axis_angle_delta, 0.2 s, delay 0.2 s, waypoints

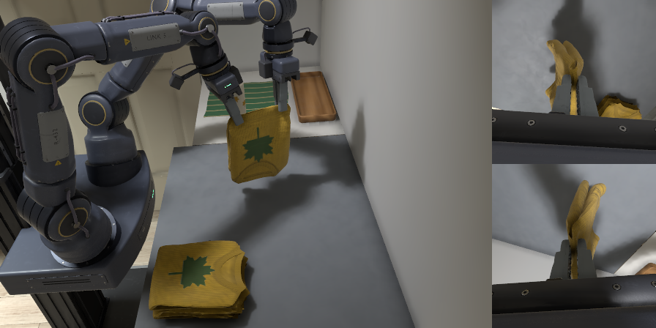R 444 -2 1033, 27 -2 -96, -38 91 -13, 7. L 551 43 1033, 0 -14 -99, 38 -92 13, 7. Base. Camera 495 -839 1538, -4 79 -61, 100 -1 -8

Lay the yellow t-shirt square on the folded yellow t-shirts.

right position: 0.3 -5.8 1.2; rotation: -0.23 -0.12 0.97 12.4; gripper: 0.5
left position: -0.9 -3.7 1.2; rotation: -0.19 -0.14 0.97 12.2; gripper: 0.5
base: 0.0 0.0 0.0
